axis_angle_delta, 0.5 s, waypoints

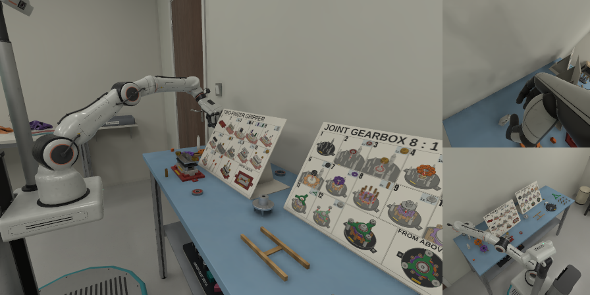R 821 220 125, 16 8 -98, 44 -90 -1, 16, tips 24 40 155, 24 94 156, 9 61 106, -14 57 94, -30 56 85. Base. Camera 232 -1001 387, 43 86 -26, 89 -45 -1

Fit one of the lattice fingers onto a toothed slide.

position: -0.1 0.6 -6.5; rotation: -0.54 -0.42 0.73 0.7; gripper: 1.6; thumb: 0.0 0.0 0.0; index: 0.0 0.0 0.0; middle: 0.0 0.1 0.0; ring: 0.0 0.0 0.0; little: 0.0 0.0 0.0
base: 0.0 0.0 0.0
